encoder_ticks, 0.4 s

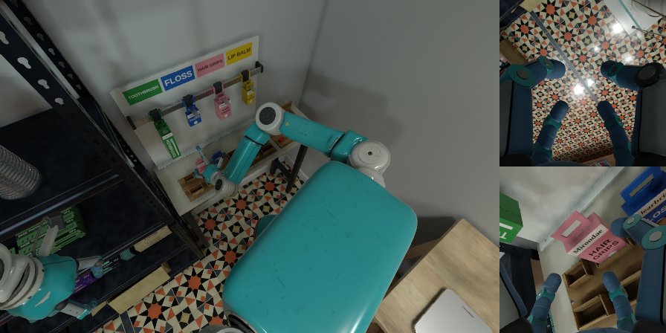R joints 83 18 -111 92 24 -85 -49, 541 -83 113, 85 -20 -49, -48 11 -87, 124, tips 0 -98 105, 42 0 123, 0 39 123, -42 0 123. L joints 110 95 -64 114 -51 115 -37, 294 359 516, 1 0 -100, 0 -100 0, 48, tips 0 31 123, 30 0 124, 0 -30 124, -30 0 124. Torso joints 575. Base. Camera 61 186 976, 33 -39 -86, -75 -67 1
2997,2248,785,3090,2326,1082,1491,124,0,-98,105,42,0,123,0,39,123,-42,0,123,3295,3126,1325,3340,1469,3358,1631,48,0,31,123,30,0,124,0,-30,124,-30,0,124,575,0,0,2048

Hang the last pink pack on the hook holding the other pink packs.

2993,2246,783,3085,2323,1089,1492,124,0,-99,105,42,0,123,0,39,123,-42,0,123,3294,3126,1325,3340,1469,3358,1631,48,0,31,123,31,0,124,0,-31,124,-31,0,124,575,0,0,2048
